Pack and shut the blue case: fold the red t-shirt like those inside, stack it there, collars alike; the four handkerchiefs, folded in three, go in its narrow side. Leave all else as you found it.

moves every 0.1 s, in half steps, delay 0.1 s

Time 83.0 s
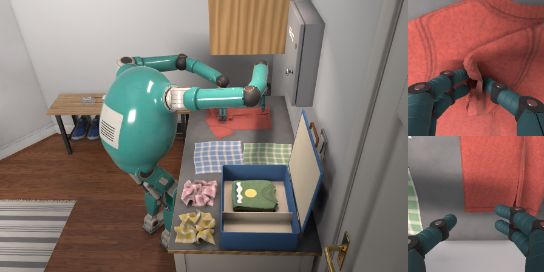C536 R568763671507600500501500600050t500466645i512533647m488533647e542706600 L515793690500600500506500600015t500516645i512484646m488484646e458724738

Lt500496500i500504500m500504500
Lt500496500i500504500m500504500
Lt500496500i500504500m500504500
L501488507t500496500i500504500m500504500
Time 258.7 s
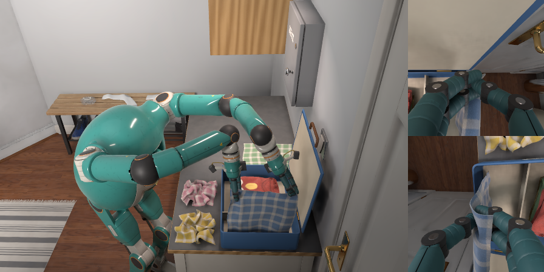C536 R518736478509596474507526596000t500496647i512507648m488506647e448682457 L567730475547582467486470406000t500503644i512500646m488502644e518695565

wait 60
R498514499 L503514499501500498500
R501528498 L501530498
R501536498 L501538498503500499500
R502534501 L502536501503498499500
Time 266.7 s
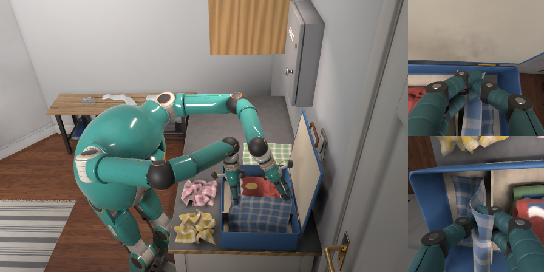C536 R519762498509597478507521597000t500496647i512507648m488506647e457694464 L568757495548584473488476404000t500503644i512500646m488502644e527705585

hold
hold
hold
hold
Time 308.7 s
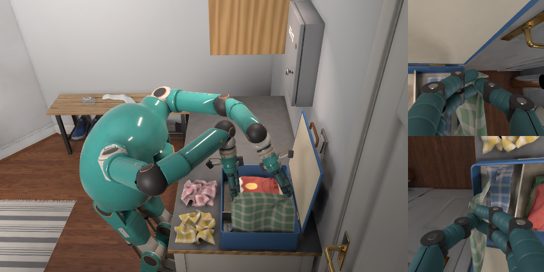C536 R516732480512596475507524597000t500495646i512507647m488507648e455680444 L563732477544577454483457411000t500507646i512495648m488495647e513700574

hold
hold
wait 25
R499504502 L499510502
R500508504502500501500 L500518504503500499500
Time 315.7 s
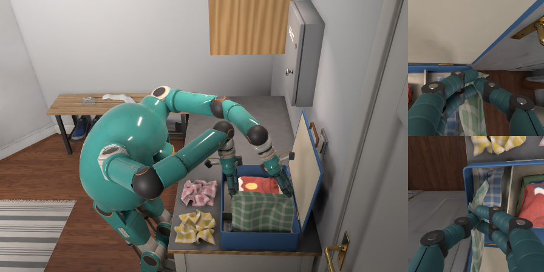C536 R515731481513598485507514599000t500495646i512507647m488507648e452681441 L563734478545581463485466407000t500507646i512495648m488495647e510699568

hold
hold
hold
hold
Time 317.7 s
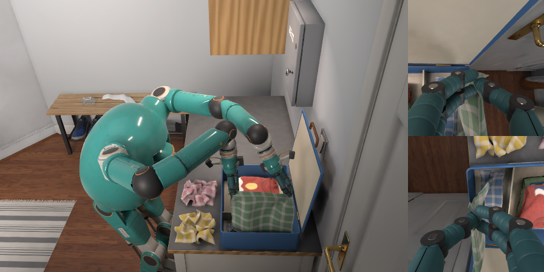C536 R515729479510599486506513599000t500495646i512507647m488507648e452681441 L563732476545581463485466407000t500507646i512495648m488495647e508698566

R499506481503500504500 L502506488
R497506480503502504500 L500504488498500499500
R497506480503502504500 L500504488
hold
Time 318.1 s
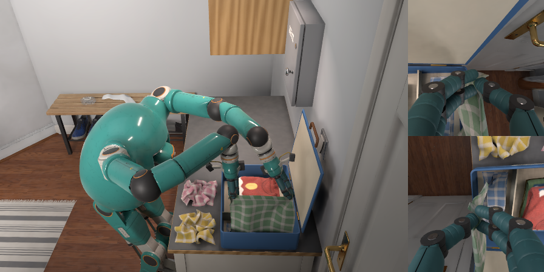C536 R515730474507599488507511599000t500495646i512507647m488507648e451682440 L563733474545581462485465408000t500507646i512495648m488495647e506698564

hold
R500500500
hold
hold
hold
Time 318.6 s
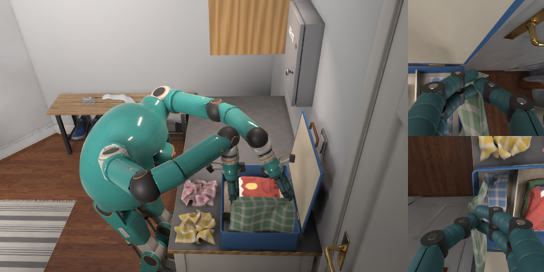C536 R515730474506599489507511599000t500495646i512507647m488507648e450683439 L563733473545581462485465408000t500507646i512495648m488495647e505698562

hold
hold
hold
hold
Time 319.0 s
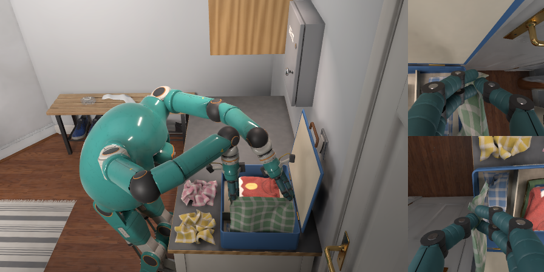C536 R515730474506599489507511599000t500495646i512507647m488507648e450683439 L563733473545581462485465408000t500507646i512495648m488495647e505698562

hold
R498512499 L502512501
R498524499 L502522501
R500530500 L503530499
R501528503 L503528502500500500500
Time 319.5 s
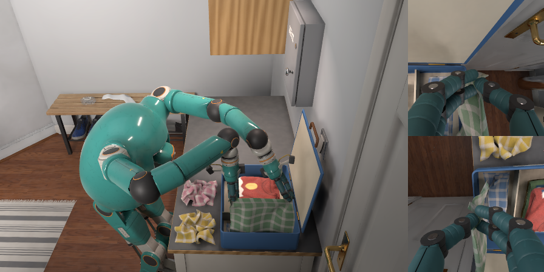C536 R515733473506599489507511599000t500495646i512507647m488507648e450684439 L563735473545581462485465408000t500507646i512495648m488495647e506700563

R499522511 L504524509
R498516520 L505516516
R501512523 L503514520503500499500
R503512524 L503514523504498500500
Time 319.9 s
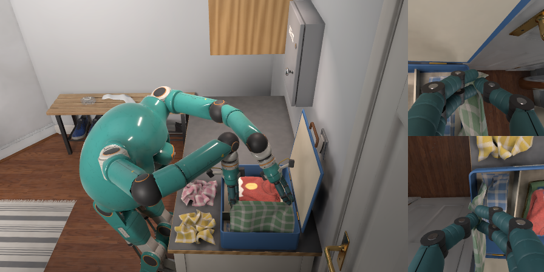C536 R515737475506599489507511599000t500495646i512507647m488507648e451685439 L563740474545581461484465408000t500507646i512495648m488495647e508702566

R501510523 L503512520
R500508521 L504508518
R501508519 L502508517
R501508519e509494509 L504508518503500499500
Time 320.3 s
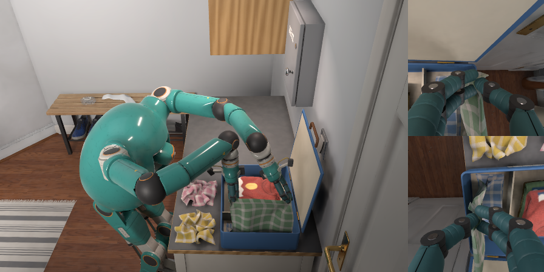C536 R515739480506599489507511599000t500495646i512507647m488507648e454686440 L563742478545581463485466407000t500507646i512495648m488495647e511702570

R499508518 L504508518
R498508520 L504508518503498499500
R500514525 L503516523504498500500
R501524530 L503524527
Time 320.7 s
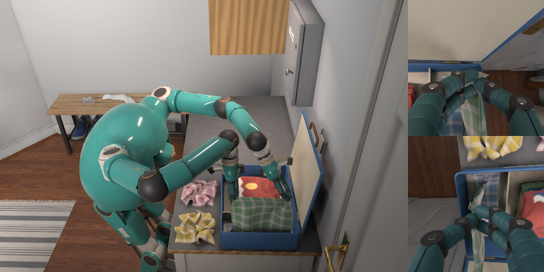C536 R516740484506599489507511599000t500495646i512507647m488507648e456685442 L563743482545582464485467407000t500507646i512495648m488495647e514703574

R501528530 L506528531503498502500
R501528530502500501500 L504530530504498500500
R500530532 L504530530506498501500
R500530532 L504528530506498501500
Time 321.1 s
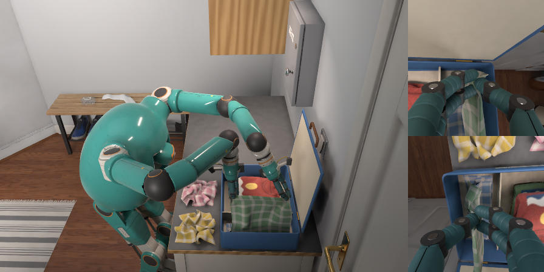C536 R516745490506599489507511599000t500495646i512507647m488507648e459687444 L564748487545583467486470406000t500507646i512495648m488495647e517705579

R500528532 L503528531
R500528532 L503530531504498500500
R500530532 L505530532506498501500
R500528530 L505528528
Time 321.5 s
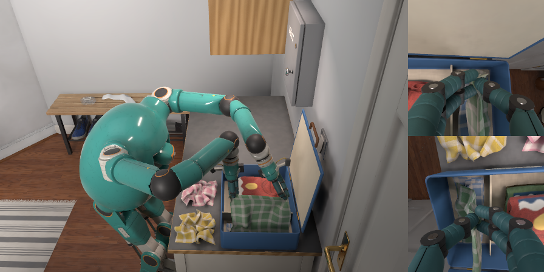C536 R517751496506599489507510599000t500495646i512507647m488507648e464689447 L564754494545584470487473405000t500507646i512495648m488495647e519707584

R498518520 L504518518
L502508508503500499500
L501502503
hold
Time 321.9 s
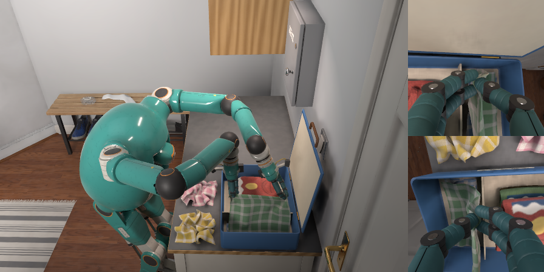C536 R517755500506599489507510599000t500495646i512507647m488507648e466691449 L565757498545585472487475404000t500507646i512495648m488495647e520708587

hold
hold
hold
hold
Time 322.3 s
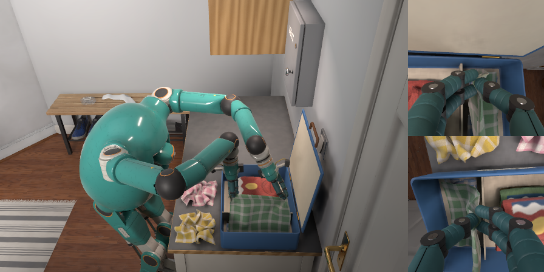C536 R517755500506599489507510599000t500495646i512507647m488507648e466691449 L564757498545585473487476404000t500507646i512495648m488495647e520708587

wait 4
R499510486493500501500 L502510485497500501500
R499520472488500500500e498498499 L500520470496500500500
R498530467486500501500e500500500 L499530465491502500500
R497532469483500502500 L501532469488502500500
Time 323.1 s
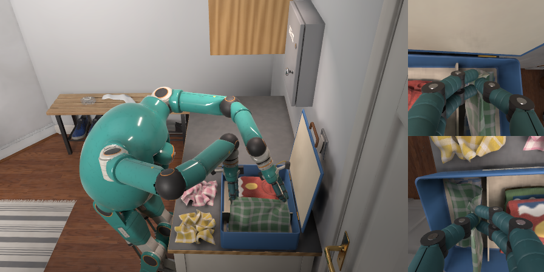C536 R517757497506599485507515599000t500495646i512507647m488507648e466691449 L564759494544585471487474404000t500507646i512495648m488495647e519709584

R497536473483500502500 L501536473487502502500
R497534473483502502500 L500532470486504501500
R496536470481502501500 L499536470487504499500
R498538471482500499500 L500536470487504499500
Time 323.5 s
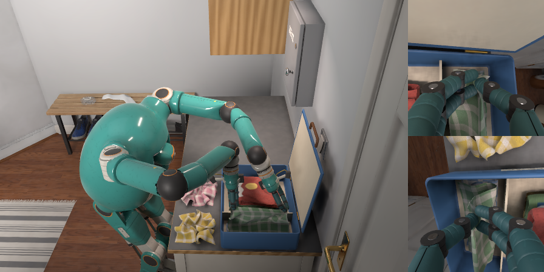C536 R516764491505596473507526596000t500495646i512507647m488507648e468692450 L564766488542582463486465407000t500507646i512495648m488495647e519715582

R497538473484500500500 L499536472486504501500
R498536471483502502500 L499534472486502501500
R496536470483502502500 L500534470486502501500
R497536473483500502500m500486493 L500534470487504499500
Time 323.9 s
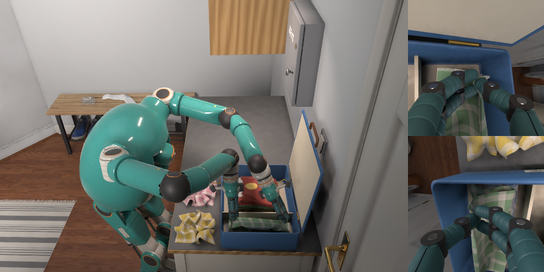C536 R516771484504592461507538592000t500495646i512507647m488507648e470696451 L563774481541579453484456412000t500507646i512495648m488495647e518722580

R497534477486500501500 L499532477488504500500
R498528483488500500500 L501526482491502500500
R499518490 L500516491494500499500
R497508496
